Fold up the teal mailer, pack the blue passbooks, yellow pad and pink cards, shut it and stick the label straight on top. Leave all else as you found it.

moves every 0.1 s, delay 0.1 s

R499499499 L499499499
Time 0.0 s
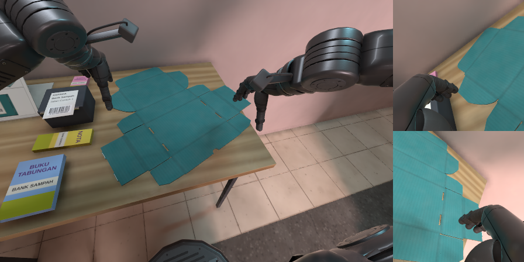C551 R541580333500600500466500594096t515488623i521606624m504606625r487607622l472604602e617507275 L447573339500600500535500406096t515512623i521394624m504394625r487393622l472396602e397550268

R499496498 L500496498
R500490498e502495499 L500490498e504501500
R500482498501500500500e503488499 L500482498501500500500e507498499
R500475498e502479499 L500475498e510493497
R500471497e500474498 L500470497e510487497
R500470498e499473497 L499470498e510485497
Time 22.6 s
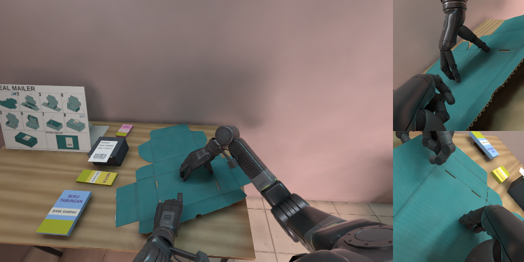C543 R503651346497600501404498474096t515488623i521606624m503607624r487607622l472604602e570623297 L487646307503594533492534406031t516485607i516421607m506456575r490460566l479461559e426635218

Rm499504501 L490481529494500501500e500496538
L488488534491500501500
L488496536489500501500
L488505535488500501500t498498499
Rm500503501 L488511533489500501500
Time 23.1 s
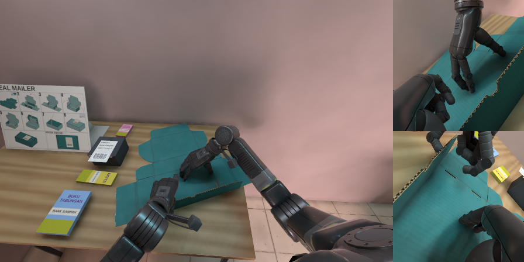C543 R503651346497600501403498474096t515488623i521606624m503608625r487607622l472604602e570623297 L482640319502597522491523403032t517486607i516421607m506456575r490460566l479461559e426632234

Rt499498499 L489516529491500501500
Rm500502501 L490517523493500501500t498498500
L493512514
L496505506500500500500
Rm500501501 L500495494507500499500
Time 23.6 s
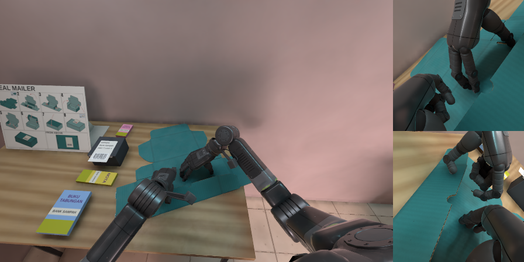C543 R503651346497600501403497474096t515488623i521606624m503608625r487607622l472604602e570624297 L479645328501599511491511401032t518486607i516421607m506456575r490460566l479461559e427630244

L503487484514500499500t496497499
R499510499499500496500 L503483475522500498500
Rm499500501 L501485471526500498500e485508447
Rt499500500 L494490467527500497500e480504436
R499510499t499501500 L488495467526501497500e476498431
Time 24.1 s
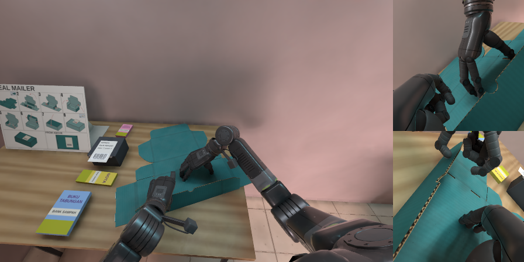C543 R503651346497600501403497474096t515487623i521606624m504608625r487607622l472604602e570624296 L480638318503590543492543410029t514483607i516421607m506456575r490460566l479461559e422633224

L480502467522505497500e466488433
Rt499502500m499500502 L474506468517511497500t500501500
Rt499503500m499499502 L468510470512518497500t502501500
L467512473508521498500
Rt500504501 L476510483504516499500
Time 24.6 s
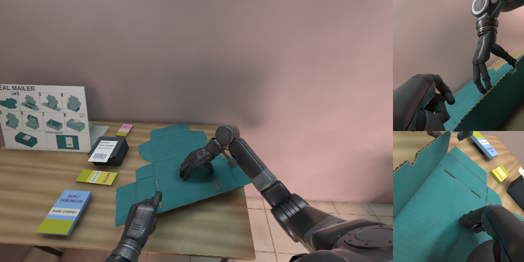C543 R503651346497600501403497474096t515488622i521606624m504608625r487607622l472604602e570624297 L470640306516576563481565426029t515484607i516421607m506456575r490460566l479461559e407625202

L489505493
Rm499499501 Lt500501500
Rm499499501 L501500501
L500500501500500500500
hold
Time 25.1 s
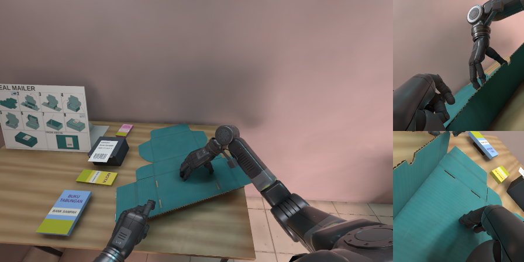C543 R503651346497600501403497474096t515489622i521606624m504607625r487607622l472604602e570623297 L466642302522574563474567430030t516484607i516421607m506456575r490460566l479461559e398618195

hold
Rm499498502
Rt500504501
hold
L501500502
hold
Rm499497502
hold
Rm499497501
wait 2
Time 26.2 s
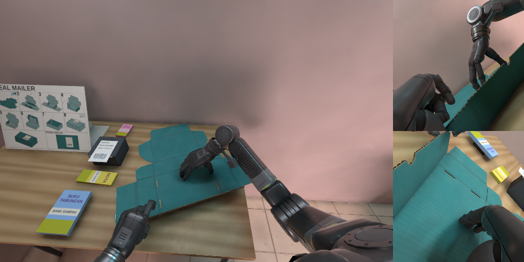C543 R503651346497600501403497474096t515489623i521606624m504607625r487607622l472604602e570623297 L467642302522574563474567430030t516484607i516421607m506456575r490460566l479461559e398618196

Rm499496502
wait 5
R500510499
Rm498495502
hold
hold
hold
hold
Rm499495503
hold
hold
Rm499495502
Rt500502500
hold
L499500504500502500500
L495496517500509500500
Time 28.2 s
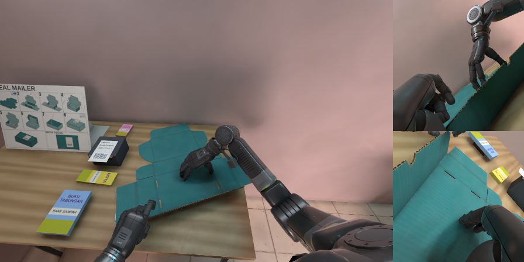C543 R503651346497600501404497474096t515490623i521606624m504607626r487607622l472604602e570623297 L467642302523574563474567430030t516484607i516421607m506456575r490460566l479461559e398618196

Rt501503501 L491491532500517500500
L495488540500522500500
L504488539499524500500
Rm500495501 L518489534499525499500
L529491528499527500500
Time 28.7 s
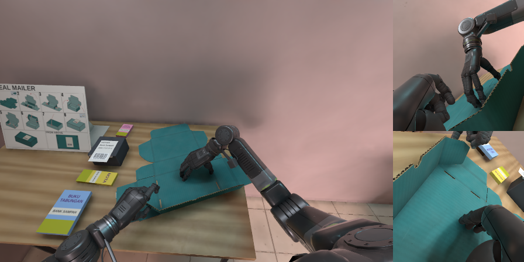C543 R503651346497600501404497474096t515489623i521606624m504606626r487607622l472604602e571623297 L467638316540574554455567441031t516485607i516421607m506456575r490460566l479461559e385608217

L539496518500527500500
L543501507500526500500
Rm499496502 L542506495499520500500
L536508486499513500500
L524507485
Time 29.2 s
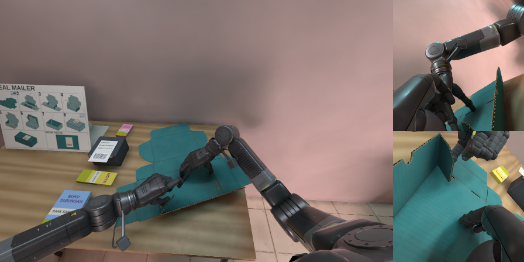C543 R503651345497600501403498474096t516489623i521606624m504606625r487607622l472604602e570623296 L486637319558574534436567462030t515484607i516421607m506456575r490460566l479461559e385596246

L512505490500502500500
L494499503500499500500
L474492515500497500500
L456488518500491500500t501500500
Rm499495503 L447487510500486500500
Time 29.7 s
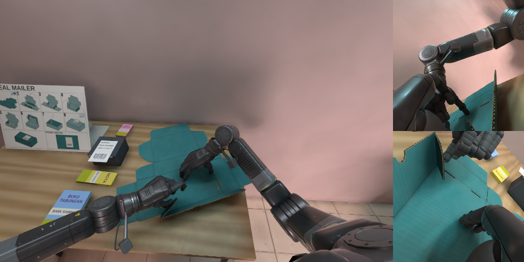C543 R503651345497600501403498474096t515490623i521606624m504607625r487607622l472604602e570623296 L485637319558574534436567463030t515484607i516421607m506456575r490460566l479461559e385597248

L449482504498484502500
L455471507496488505500
Rt500503500 L464471518493492509500
L473486527489496512500
Rt500503501 L478500532487497514500l500500501
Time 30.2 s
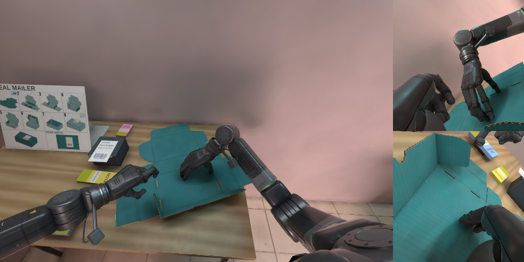C543 R503651346497600501403497474096t515490623i521606624m504606626r487607622l472604602e571624297 L463627324544580540440559447030t516484607i516421607m506456575r490460566l479461559e375582240

L478509535486500516500
Rm499495501 L473519540486505518500
L468529544486512520500
L467539543487518519500e551476560
Rt500503500m499496502 L473542535490519516500e545508547
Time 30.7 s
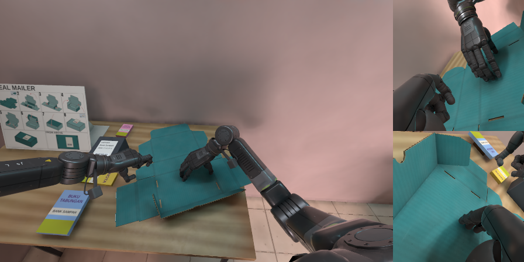C543 R503651345497600501403497474096t516490623i521606624m504606625r487607622l472604602e571623296 L450636341522596517423528443030t516484607i516421607m506456575r490460566l479461560e384552265

L483543522493514510500e529531527
L491536510497507505500
Rt499502500m498496502 L496522503
hold
hold
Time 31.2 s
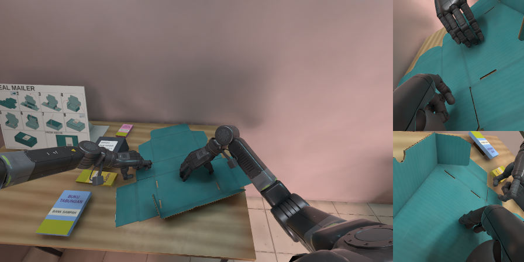C543 R503651345497600501404498474096t516490623i521606624m504607625r487607622l472604602e571623296 L443652347512599506412514455030t516484607i516421607m506456575r490460566l479461560e397561278

Rt499502501 L500500500500500500500
hold
hold
Rt499502500
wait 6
Rt498502501
hold
hold
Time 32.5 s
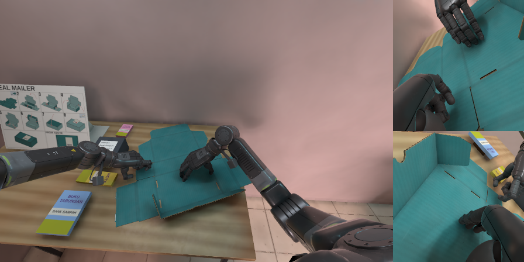C543 R503651345497600500403497474096t516490623i521606624m504606625r487607622l472604602e570623296 L443652348512599507412514455030t516484607i516421607m506456575r490460566l479461560e397561278

hold
hold
hold
Rm498496501
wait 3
Rm498497502 L500501501
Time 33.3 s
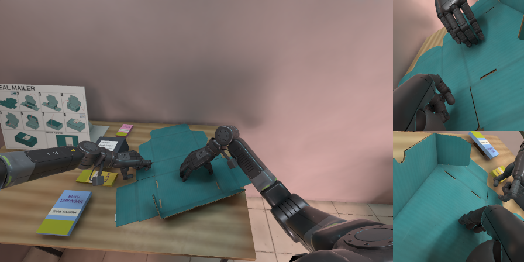C543 R503651345498600500403498474096t515490623i521606624m504606625r487607622l472604602e571623296 L443652348512599507412514455030t516484607i516421607m506456575r490460566l479461560e397561278

L502505501498500503500
L503509501497500505500
Rt499502500 L503510502e507505505
Rm499497502 L501508502e502509501
Rt499502500 L502505501e500508500
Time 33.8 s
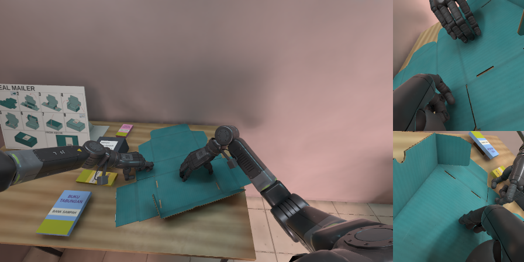C543 R503651345498600500403498474096t515490623i521606624m504606625r487607622l472604602e570623296 L444655348508600504411509455030t516484607i516421607m506456575r490460566l479461560e399561280

L505504501t499501500
Rt499502501 L508504502
Rt499502500 L509504503
Rm499497502 L507505502
L506504501500501499500
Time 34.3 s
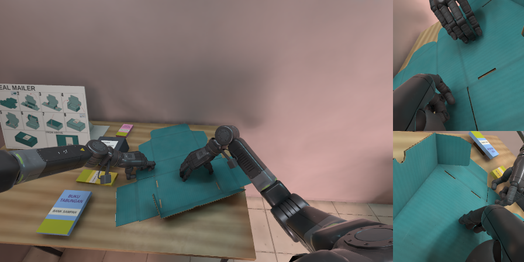C543 R503651346497600501403498474096t515490623i521606624m504606625r487607622l472604602e571623296 L445654349507600504411508455032t516486607i516421607m506456575r490460566l479461560e400562281

Rt500503501m499497503 L505502501501501497500
L504499501502501494500t500498500
L504496501503500491500
L504492501504499490500t500497499
Rm499498501 L505487501506498488500t500496498
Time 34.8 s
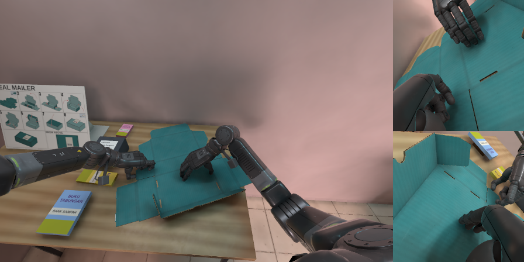C543 R503650345497600501403497474096t515490623i521606624m504606626r487607622l472604602e571623296 L446653349514599507412515455033t516487608i516421607m506456575r490460566l479461560e398564279

L507481502507496487500t500495498
L510477504506493488500
L512477505505491490500t500494497
L512484505503493493500
Rm499500501 Lt500494497
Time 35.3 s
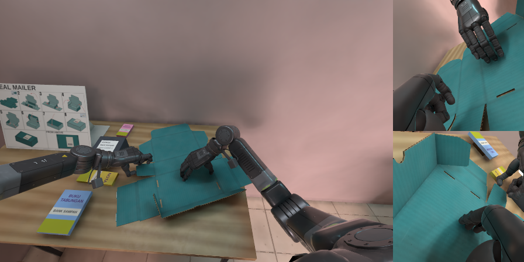C543 R504651346497600501403497474096t515490623i521606624m504605626r487607622l472604602e571624296 L447644350528594518421534449032t516486607i516421607m506456575r490460566l479461560e391567272

Rm499500501
L509503503
hold
Rm499500501 Lt499498499
Lt499499499
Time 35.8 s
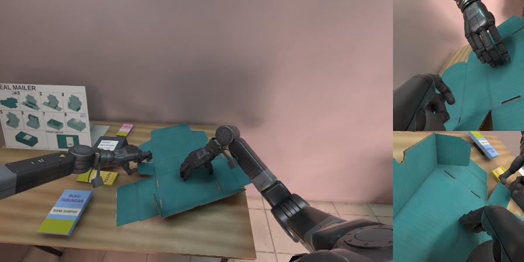C543 R504651346497600501403497474096t515490623i521606624m504606625r487607622l472604602e571624297 L448642351529594519422535448028t516482606i516421607m506456575r490460566l479461560e390566271

Lt499499500
Rt501502500 Lt499500500
Rm499500501
Lt499500500
Rm499500502
hold
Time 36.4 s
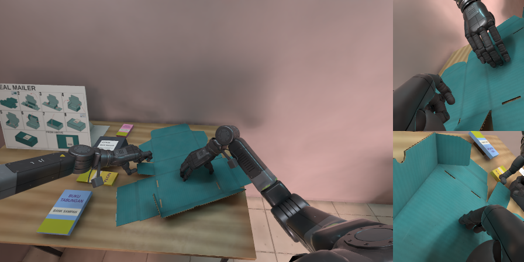C543 R504651346498600501403498474096t515490623i521606624m504606625r487607622l472604602e571623297 L448642351529594519422535448031t516485607i516421607m506456575r490460566l479461560e390566271

Rm500500502
Lt499497499
Rt501501501
hold
Rm499501501 L506507502500502499500
Rt501502500 L501514500500505500500t499496499
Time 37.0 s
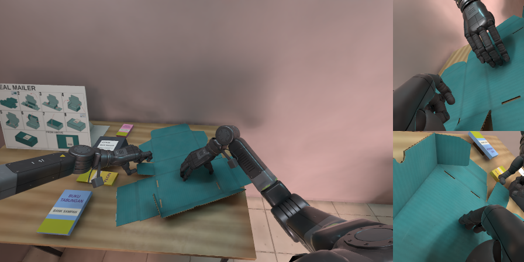C543 R504651346497600501403497474096t515490623i521606624m504606626r487607622l472604602e571623297 L448643350529594519422535448031t516486607i516421607m506456575r490460566l479461560e390566271

L496521498499508502500
Rt502501500 L493524498498507504500
L495522501497505504500t499497499
L502515504498503503500
L510505505500500501500t500499500
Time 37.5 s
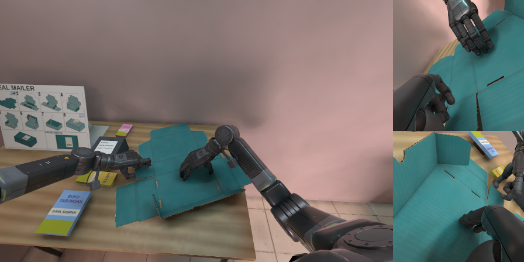C543 R503650345497600501403498474096t516491623i521606624m505607625r487607622l472604602e571623296 L444651349526596513416529455029t515483606i516421607m506456575r490460566l479461560e392570272

L515492507502495498500t500499500
L519480509503491495500
Rm498501501 L523473511502488495500
L528472512500486498500t500493497
Rt499502501 L531477513497485502500t501493497
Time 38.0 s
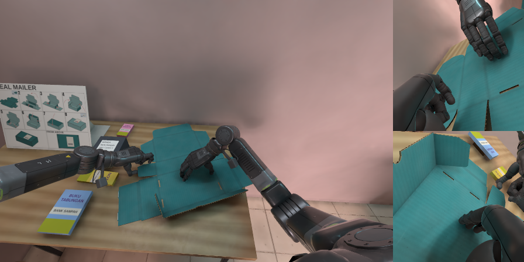C543 R504651346497600501403497474096t518489623i521606624m504606625r487607622l472604602e572624297 L449645353527595519422533446033t515487608i516422607m506456575r490460566l479461560e392568273

Rm498502501 L535483513495487505500
L536491514494489507500
Rt497502500 L529493514494492508500t500502501
L527499512494495507500t500503501
Rt496501500 L527505511495498506500t500503501
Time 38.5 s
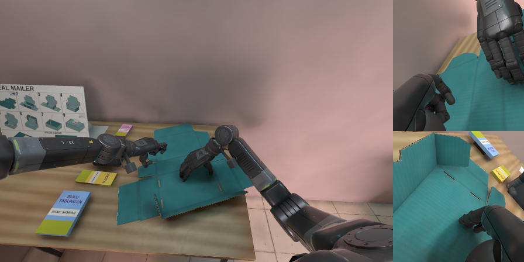C543 R503651345498600500403498474096t518492623i521606624m504608625r487607622l472604602e570623296 L462639358515598514431520431028t516482606i516422607m506456575r490460566l479461560e402552282

L527510510496499504500
Rt495502500m498499501 L525515509
L521520507
Rt494502500 L516524506
L513526505
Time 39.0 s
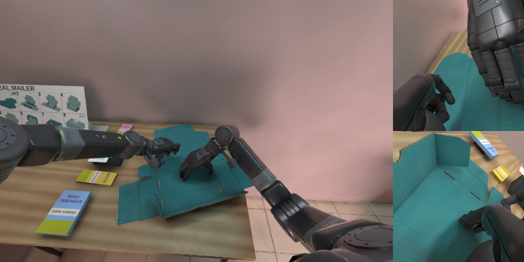C543 R503651345498600500403498474096t518491623i521606624m504607625r487607622l472604602e570623296 L474646362510599510431514429030t516484607i516422607m506456575r490460566l479461560e418551291

L509523504
Rt494503500m498499501 L505514502
L497499500
Rt493503500m498498502 L487479497
L475467493
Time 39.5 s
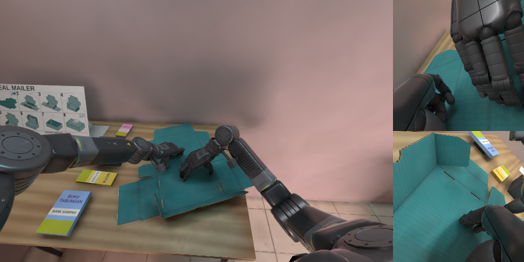C543 R503651345498600500403498474096t517491623i521606624m504608625r487607622l472604602e570623296 L476652362510599510431514429030t516484607i516422607m506456575r490460566l479461560e422558292

L464468489
L459475487499502500500
L458478487498505501500
Rm497497502 L461477484498508502500
L465476476498513502500
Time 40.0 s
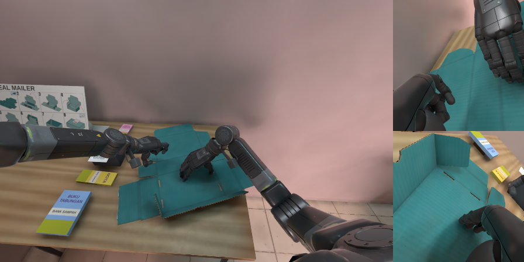C543 R503651345497600500403498474096t514491623i521606624m504607625r487607622l472604602e570623296 L460638357509599509429513431030t516484607i516422607m506456575r490460566l479461560e409546286

L468480467498516502500
Rt497503501 L468491460498517501500
L468502456498515501500e464500470
L467510453498513501500e462510468
L470516454499512501500e462520466
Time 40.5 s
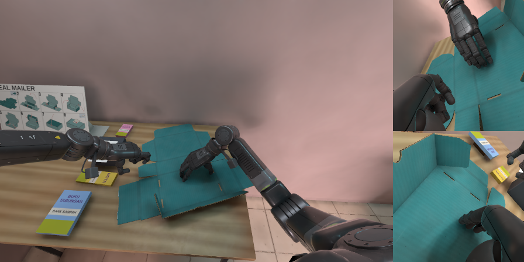C543 R503651345497600500403498474096t514491623i521606624m504607625r487607622l472604602e570623296 L444633339508600505414510450030t516484607i516421607m506456575r490460566l479461560e395539274

Rt498502500m498498501 L475526458499509500500e466528468
L480536462499506500500e473535472
L485544467e481534478
Rt499502500 L489541474e488531485
L495526485e494518492
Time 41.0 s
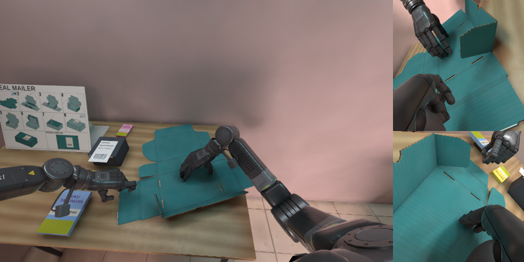C543 R503651345497600500403498474096t514491623i521606624m504606625r487607622l472604602e571624296 L435648320508600504409509460030t516484607i516421607m506456575r490460566l479461560e380552260

Rt499502500 L498509496
L500500501
hold
Rt500503501
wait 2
Rm498498502
hold
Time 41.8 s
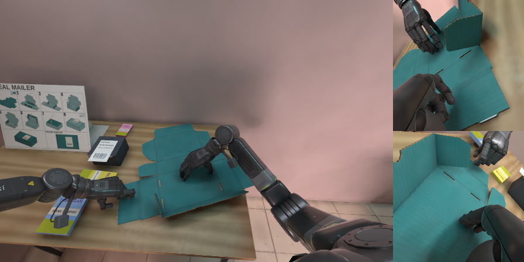C543 R503650345497600500404498474096t515490623i521606624m504606625r487607622l472604602e571623296 L434652317508600503409509460030t516484607i516421607m506456575r490460566l479461560e378556258

Rt500502500
hold
Rt501502500
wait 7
Rt501502501
hold
Rm497498502
Rt502502500m497498502
hold
hold
hold
hold
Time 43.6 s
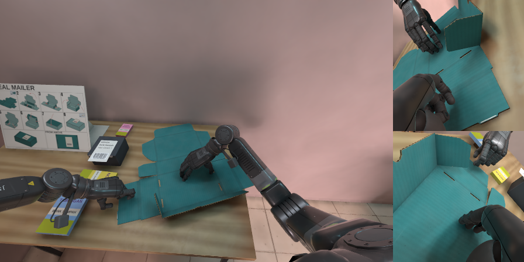C543 R503650345497600501404497473096t515490622i521606624m504607625r487607622l472604602e571623296 L434652317508600503409509460030t516484607i516421607m506456575r490460566l479461560e378556258

hold
hold
hold
Rm497498501
hold
hold
hold
Rt502502501
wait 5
Rm496498502
hold
Rt503502501
hold
hold
Rt503502500
hold
hold
Rt503503501
Rm497498501
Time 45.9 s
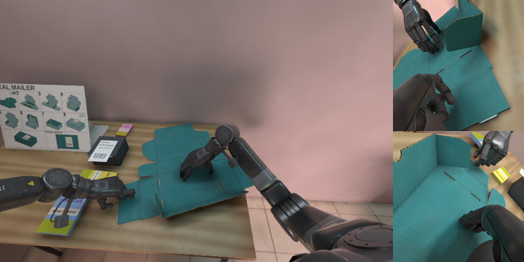C543 R503650345497600500404497473096t516490623i521606624m504606625r487607622l472604602e571623296 L434652317508600503409509460030t516484607i516421607m506456575r490460566l479461560e378556258

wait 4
Rt502503501
hold
hold
Rm497499502
Rt502502501
hold
Rt502502500
Rt502501500
hold
hold
hold
Rm497499501
hold
hold
hold
L503487511
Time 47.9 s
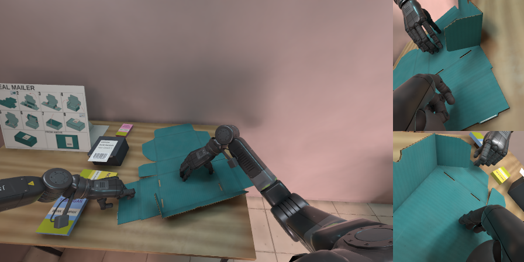C543 R503650345497600500404498473096t516490623i521606624m504606625r487607622l472604602e571623296 L434652317508600503409509460030t516484607i516421607m506456575r490460566l479461560e379556258

L507476523501500499500
Rt502502501 L511475535502500496500
L512486540502499494500
Rm497500501 L513495543503499492500
Rt502502500 L513498544504499492500
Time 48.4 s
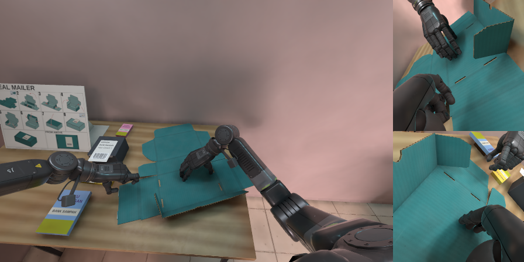C543 R503650345497600501404498473096t515490623i521606624m504606625r487607622l472604602e570623296 L438644330513599506410514459030t516484607i516421607m506456575r490460566l479461560e382555262

L514500544504499492500
L513503542503499493500
L511510532502499494500
Rt502502501m497499502 L508518520
L505523509
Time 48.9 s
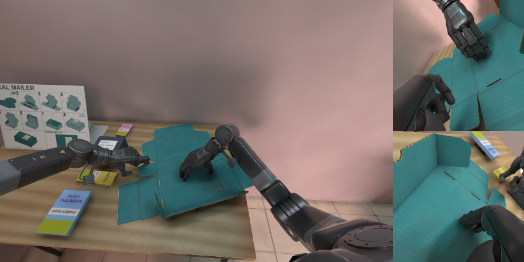C543 R503650345498600500404498473096t516491623i521606624m504607625r487607622l472604602e570623296 L444646348525596510413527459030t516484607i516421607m506456575r490460566l479461560e390567271

L505523505501500500500
L507516503501500500500
L511507504
Rt501501500 L512502504
L513500504500499499500t500501500
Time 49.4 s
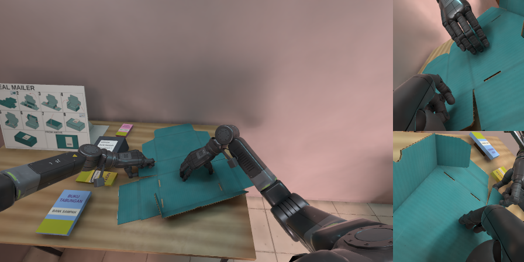C543 R503650345497600501404498473096t516491623i521606624m504606625r487607622l472604602e571623296 L448653351525596511413527460030t516484607i516422607m506456575r490460566l479461560e395574275

L511491505502495497500
L510481506503490494500
L510473508503486495500
L514473508501485498500
L519476509498485502500
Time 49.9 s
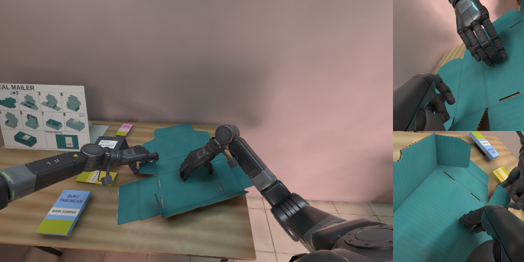C543 R503650345497600500404498473096t516491623i521606624m504607625r487607622l472604602e571623296 L453646353528594518420533449031t516485607i516422607m506456575r490460566l479461560e393572273

L523480511495486505500
L527486512494489507500
L528492512493492508500t500499500
L529498511494495508500
Rm497499501 L528503510494498507500
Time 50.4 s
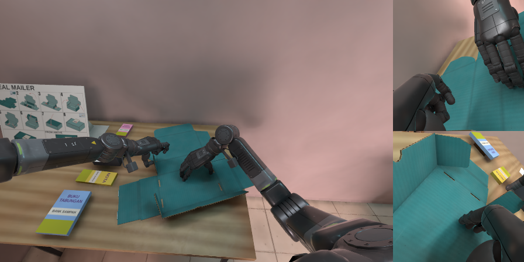C543 R503650345497600500404497473096t516491623i521606624m504607625r487607622l472604602e570623296 L464639358516598514429522433031t516485607i516422607m506456575r490460566l479461560e402555282

L528509509496500505500
L526514508t501500500
Rt501501500 L522519507499500501500
L518523506
L514525505
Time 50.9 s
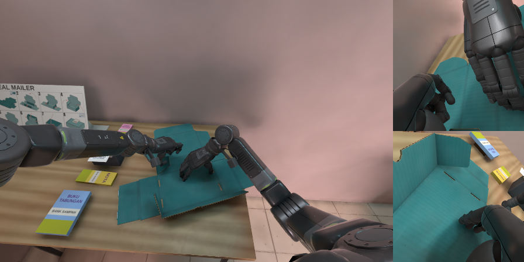C543 R503650345498600500404498473096t516491623i521606624m504607625r487607622l472604602e570623296 L476644362510599509429514431030t516484607i516422607m506456575r490460566l479461560e418552291

L511525503
L506517502
L501505501
Rm497498502 L491491497
L480476495t501501500
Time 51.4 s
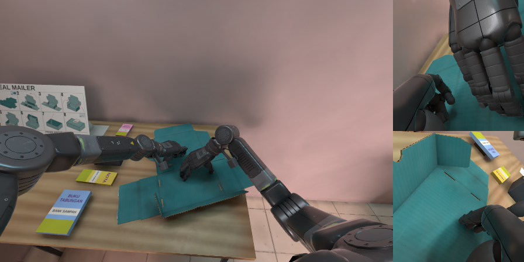C543 R503650345497600501404498473096t515490623i521606624m504607625r487607622l472604602e570623297 L480651363510599509429514431029t515484607i516422607m506456575r490460566l479461560e424559293

L466468492
L459471489
L457476487499503500500
L459476486499507501500t499500500
Rm497498501 L464476480498512502500
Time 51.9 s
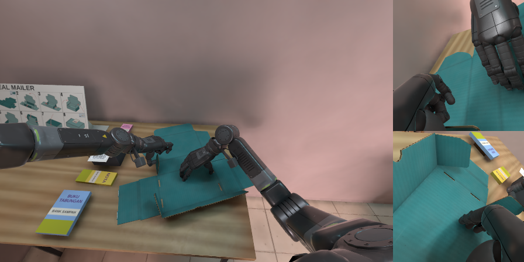C543 R503650345497600500404497473096t516490623i521606624m504607625r487607622l472604602e570623296 L464638358510599509427514433030t517484607i516422607m506456575r490460566l479461560e410548287

L468478471498516503500
L468487463498516502500
L466498457498515501500
L466508454498514501500
Re499500498 L467513454499513501500e465512468
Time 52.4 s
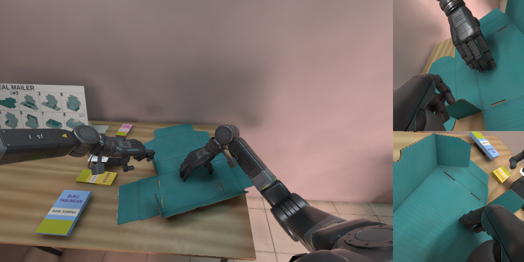C543 R503650345497600500404498473096t516490623i521606624m504607625r487607622l472604602e570623296 L448632341509600505413510451030t516484607i516422607m506456575r490460566l479461560e395541276

Re498500498 L472523458499510501500e468520470
Rt500502500 L476533461499507500500e474527474
L483543465
L487544470
L493531482
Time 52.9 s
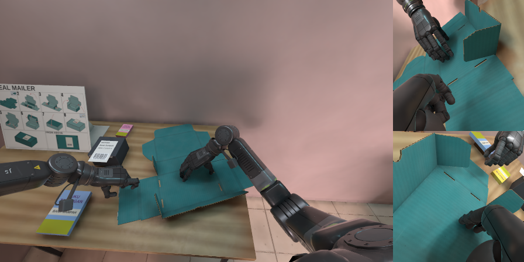C543 R503651345497600500404498473096t515490622i521606624m504607625r487607622l472604602e570623296 L437646322508600503408509463030t516484607i516422607m506456575r490460566l479461560e382551263

hold
hold
Rm497498502
L500500501
hold
hold
Rm497497502
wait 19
Rt501502501
hold
hold
Rt501502500
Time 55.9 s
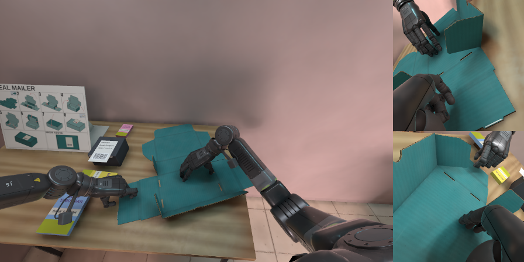C543 R503651345497600500404497473096t515490623i521606624m504606625r487607622l472604602e570624296 L435652319508600503408509463030t516484607i516422607m506456575r490460566l479461560e380556260

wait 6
Rm497497501
hold
hold
hold
hold
hold
L501504502
L501508502
L501510502
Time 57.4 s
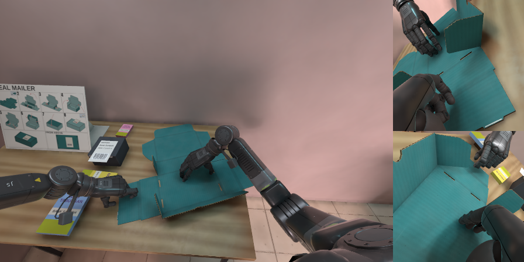C543 R503651345497600501404498473096t515490622i521606624m504607625r487607622l472604602e570624296 L436653319508600503408509463030t516484607i516422607m506456575r490460566l479461560e380556260

Rm497497502 L501508502
L503505502
L506504502
L508504503
L508504502
